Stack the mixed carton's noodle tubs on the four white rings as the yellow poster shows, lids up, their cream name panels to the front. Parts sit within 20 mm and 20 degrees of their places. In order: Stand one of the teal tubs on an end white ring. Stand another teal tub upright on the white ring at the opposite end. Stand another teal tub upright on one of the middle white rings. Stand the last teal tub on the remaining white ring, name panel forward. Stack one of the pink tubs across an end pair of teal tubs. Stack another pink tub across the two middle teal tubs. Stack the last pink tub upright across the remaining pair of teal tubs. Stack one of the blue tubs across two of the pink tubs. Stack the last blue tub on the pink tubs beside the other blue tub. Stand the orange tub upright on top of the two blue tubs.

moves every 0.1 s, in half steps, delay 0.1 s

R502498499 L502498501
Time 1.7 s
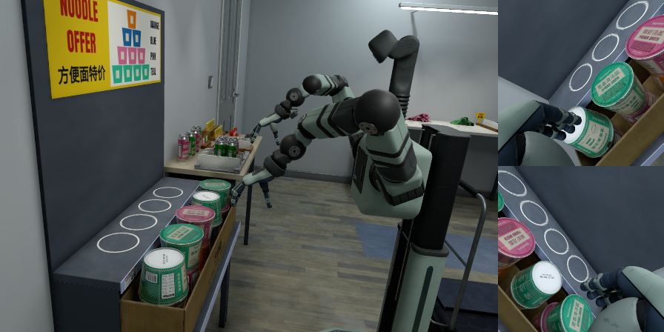C517 R524572592500600501400500509080t513490603i518589604m503590605r489590602e596518634 L512595492499600500600501490081t513510603i518411604m503411605r489410602e571518437

R502494499 L502494499
R502484501e498486499 L502484499e498486501
R502470501e498470501 L502470499e496470501
R502458499e498458499 L502458501e498458501
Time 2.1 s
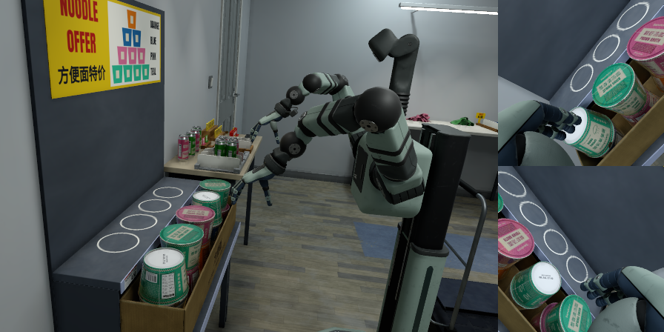C517 R524570592500600501400500509080t513490603i518589604m503590605r489590602e596517634 L512592492499600500600501490081t513510603i518411604m503411605r489410602e571517437

R502448499e501456498 L502448501e502456501
R502448501e501456498 L502448499e502456501
R502452501e499456498 L502452499e500456500
R502456499e498458499 L502456501e498458501
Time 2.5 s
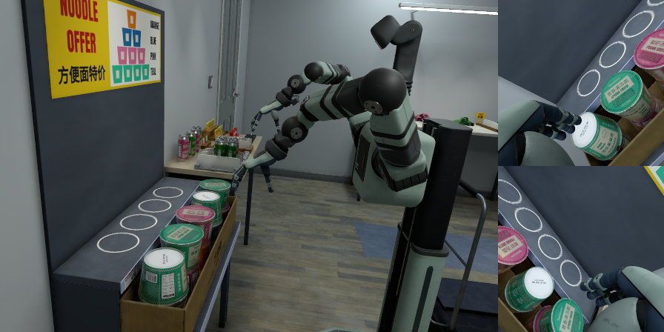C517 R524560592500600501400500509080t513490603i518589604m503590605r489590602e596508634 L512582492499600500600501490081t513510603i518411604m503411605r489410602e572507437

R502458499e498460499 L502458501e498460501
R502460499e498460499 L502460499e498460501
R502458501e498460499 L502460499e498460501
R504458501e498460499 L502460501e498460501
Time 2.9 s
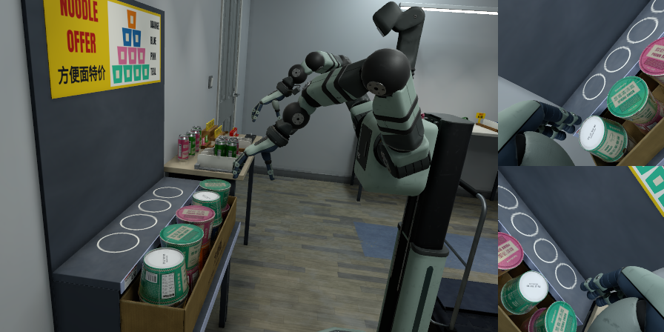C517 R524551592500600501400500509080t513490603i518589604m503590605r489590602e596499634 L512573492499600500600501490081t513510603i518411604m503411605r489410602e572498437

R504460499e498460499 L502460501e498462501
R502462499e496462499 L502462499e496462501
R502470499e493464502 L502468499e494464500
R502482501e495474503 L502482499e491474501
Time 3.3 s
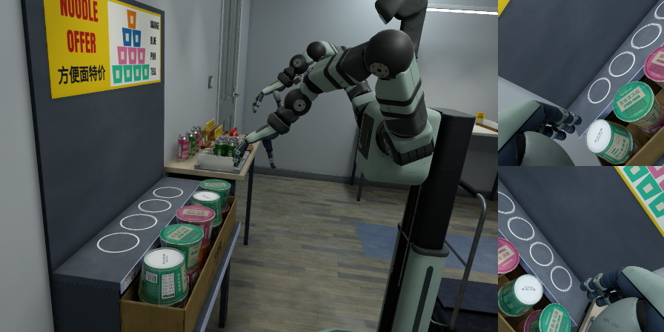C517 R525542592500600501400500509080t513490603i518589604m503590605r489590602e596490634 L512564492499600500600501490081t513510603i518411604m503411605r489410602e572490437

hold
hold
R502498499
hold
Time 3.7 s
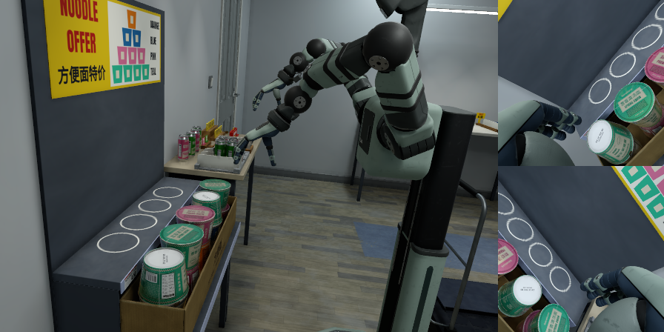C517 R524541592500600501400500509080t513490603i518589604m503590605r489590602e596487634 L512564492499600500600500490081t513510603i518411604m503411605r489410602e571486437

hold
Lt503498501i500498499
L502498501t521486502i503488494m500492499r500497499
Lt543457494i506478487m500479494r497487495
Lt545432477i509472480m501469487r494475486
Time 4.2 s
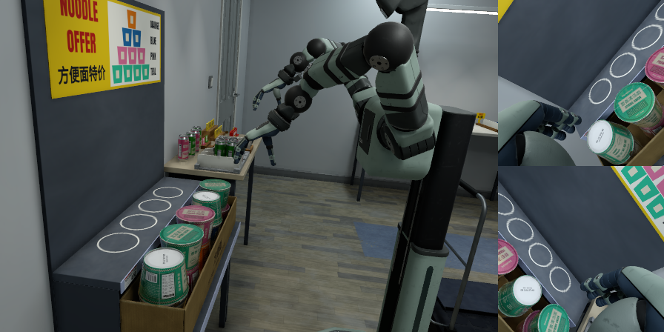C517 R525541592500600501400500509080t513490603i518589604m503590605r489590602e596487634 L512563492499600500600501490081t518508604i518410604m503409605r489409602e571486437

Lt526431469i509476479m501466478r493476484
Lt505451473i506485485r494480483
Lr496488488
Lt494491495i501495493r498493492
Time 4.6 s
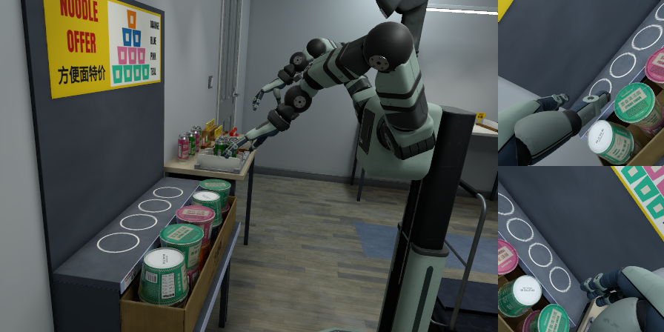C517 R524541592500600501400500509080t513490603i518589604m503590605r489590602e596487634 L511563492499600500600501490051t564442583i527384587m504375589r483385589e571486437

Lt497497498
Rt503502501i500502499
Rt522514502i503512494m500508499r500503499
Rt543543494i506521488m501519495r498513495
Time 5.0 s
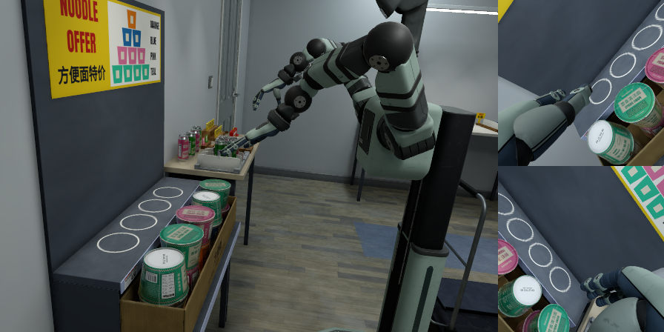C517 R524541592500600501400500509080t513490603i518589604m503590605r489590602e596487634 L512563492499600500600501490041t557427573i529379581m504368582r481378581e571486437

Rt545568477i510531477m501535484r494524487
Rt526569469m501533480r493525484
Rt505549474i505513487r493521482
Ri502506492m501509489r496513487
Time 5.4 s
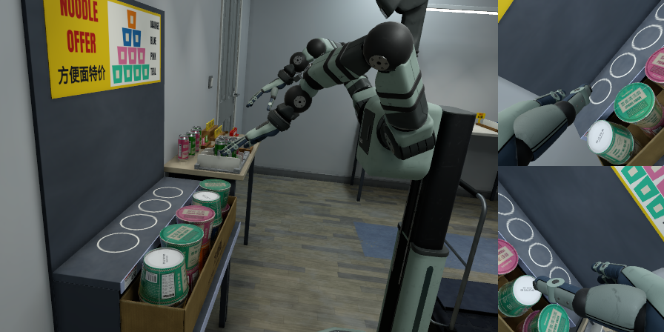C517 R524541592500600501400500509058t564548588i526617586m504622593r485612592e596487634 L512563492499600500600501490040t557427573i529379581m504368582r481378582e571486437

Rt494509496i501503496
Rt497504498
R499504496498504499500i500499501m500499501r500497504 L500500500501498498500i500501500m501503503r500501500
R495512490494510498500i500497503m500498502 L495506503504496495500i500502502m501504505r500501502
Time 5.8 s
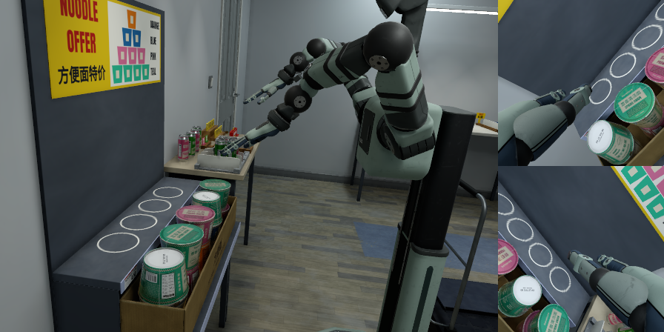C517 R524541592500600501400500509040t558573574i528622579m505630585r481624578e596487634 L512563492499600500600501490040t557427573i529379581m504368582r481378582e571486437

R487522479489518496500 L488514507507494492500m500504505
R480532471483526495500i500498502 L481522509510490488500
R475538465481530494500m500501498r500499501 L478526510510488486500i500496495m500500501r500498498
R475538465479532494500 L478526510511488485500t500499500i500497496m500501501r500500499
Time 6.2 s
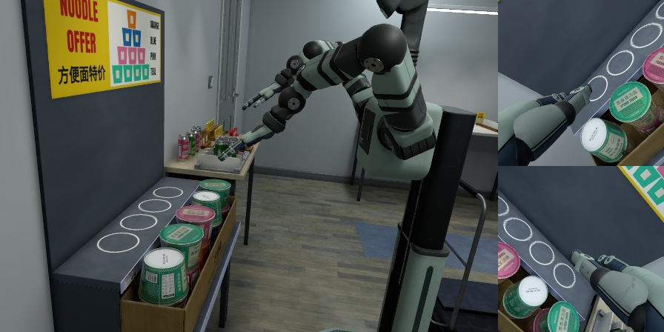C517 R522544588502600494402503519036t558574573i528619582m505625590r481621583e591486631 L510565493504600503600496494037t557427573i528383586m505372587r481380584e567488439

R480538464479532494500i500499502m500505494r500502497 L482524511511490485500t498498499i500498497m500502502r500502501
R483538466479532494500i500498503m500504495r500500499 L484524512511488485500t496497499i500499499m500503503r500503503
R485538466481532494500i500497504m500502497r500498502 L484524512511488485500t495497499i500499499
R486538464481532494500t499501499i500496503m500500499r501496505 L486524512510488486500t496497499
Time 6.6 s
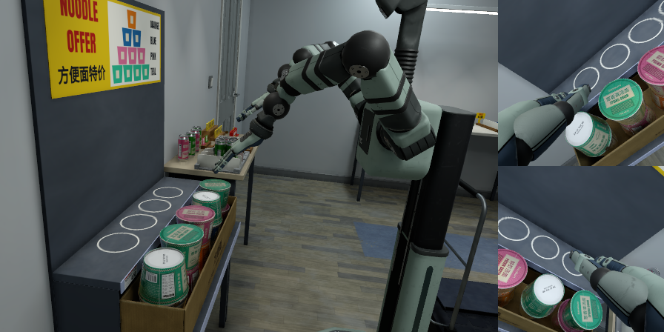C517 R516554580503597477411514543036t558574573i528618584m505626589r481621582e581487625 L504572496516598513599483503033t556425572i528383585m505376592r481383587e561491442

R488540463479532494500m500500499r501495506 L488526511510488486500t496497499
R490540464479532494500i500499501 L491526510511488485500
R494540465479532494500t501499500i500504496m500503497r500502498 L495526509511488485500
R499538464479532494500 L499526510510488486500
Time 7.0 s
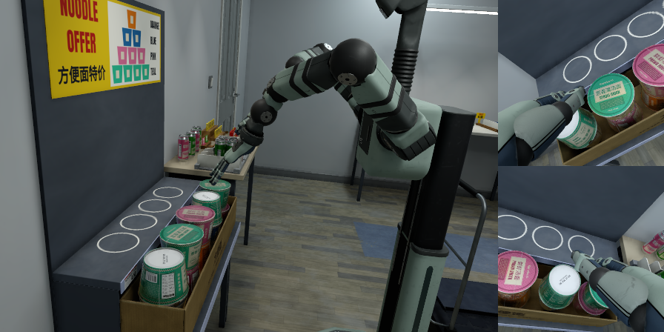C517 R513563571501592462424525560032t557575572i528614587m505624592r482616588e573490620 L501578499526594523595472509029t551422571i528382584m505378593r481384588e556495444

R502538465479532494500 L501526509510488486500
R505538464481532494500m500502498 L503524509511490485500
R507540462481532494500 L508524509511488485500
R510540461479532494500e468534488 L510526507511488485500
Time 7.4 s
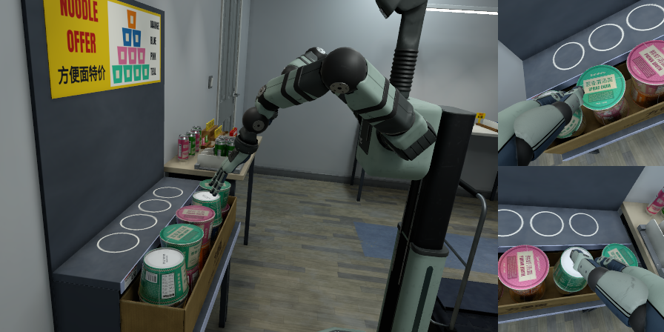C517 R512571563494586449442539571036t558574573i528618584m505627588r481620585e566494616 L501584501534588532591460515029t550421571i528382584m505378593r481384588e553499445

R516540463479532494500 L514526509511488485500
R520540462479532494500 L518526510511488485500
R524540461479532494500 L522526509510488486500
R527538460479532494500 L527526506510488486500
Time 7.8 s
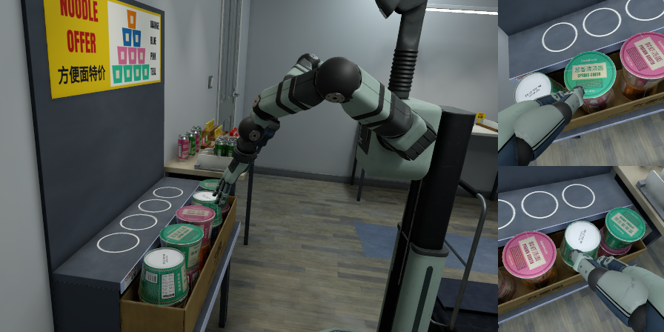C517 R514580554485578439461552576036t558574573i528618584m505628588r481620584e560500613 L504589503540581543584448519029t550421571i528382584m505378593r481384588e550504444

R529538459479532494500 L529526507511490485500
R533540460479532494500 L531524507511490485500
R535540461480532492500 L534526506509488484500
R538540459480532492500 L538526507509488486500
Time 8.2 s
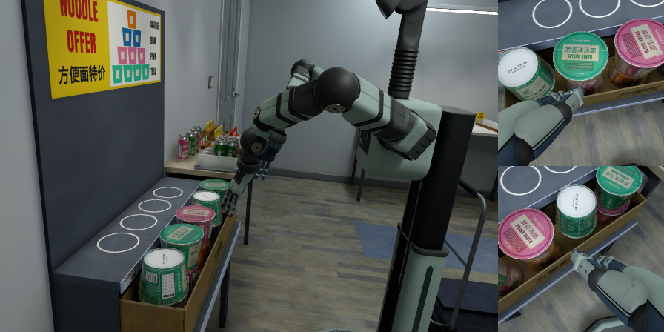C517 R519588545472568432482566573036t558574573i528618584m505628588r481620584e555507609 L510595505545572552576438521029t550421571i528382584m505378593r481384588e550509440

R542540459481532494500 L539526508510488486500e501536477
R544538459481532494500 L542526505511488485500r500498498e503536476
R546538458479532494500 L545526503511488485500
R546540458479532494500 L546526506511490485500
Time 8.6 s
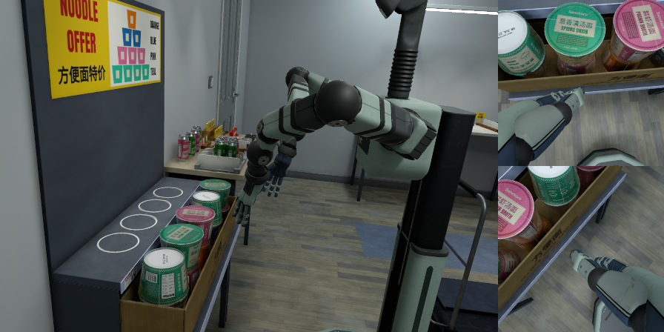C517 R527597536459560431502576565036t558574573i528618584m505628588r481620584e550514603 L518601506547563562566428522029t550421571i528382584m505378593r481384588e551515436

R548540458480532492500 L548528508511488485500
R548540458480532492500 L548528506510488486500
R545534464483530495500 L544522505510490488500
R536526471487522496500 L536516505507492490500
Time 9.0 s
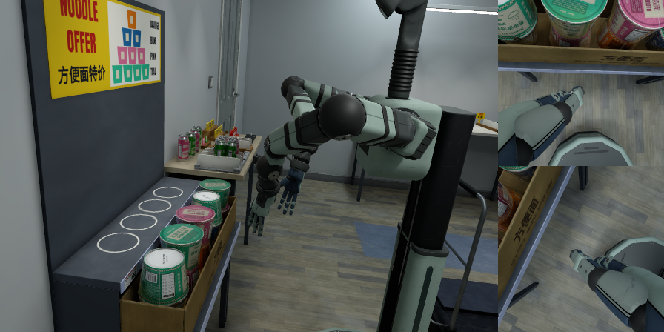C517 R536605527446552433520585549036t558574573i528618584m505628588r481620584e546522594 L528607508548552571555419521029t550421571i528382584m505377593r481383587e552521431

R524516482490514497500 L524510505504496493500
hold
hold
hold
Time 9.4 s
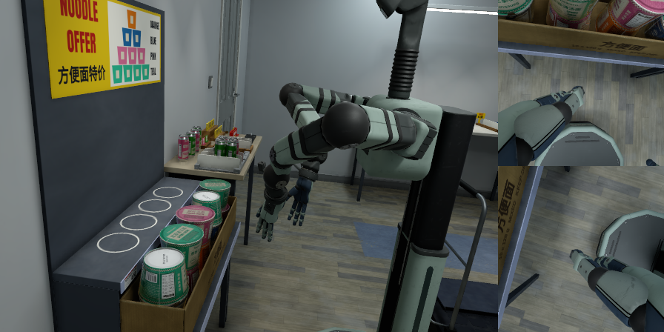C517 R541609522440548437527587540036t558574573i528618584m505628588r481620584e545527588 L533609508548546574550416520029t550421571i528382584m505377593r481383587e553524429

R502498501500500500500
hold
hold
L504498501
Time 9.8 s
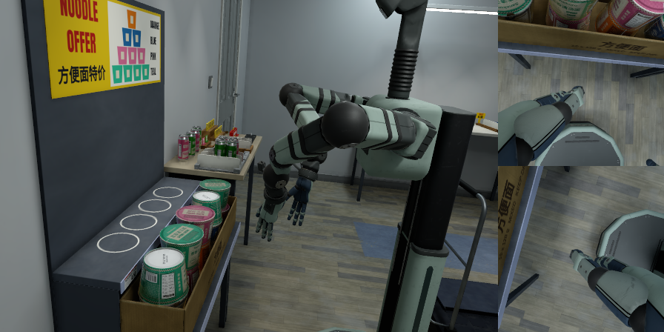C517 R541609522440548437527587540036t558574573i528618584m505628588r481620584e545527587 L533609508548546574550416520029t550421571i528382584m505377593r481383587e553524429

hold
R503500503
hold
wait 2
B504501500
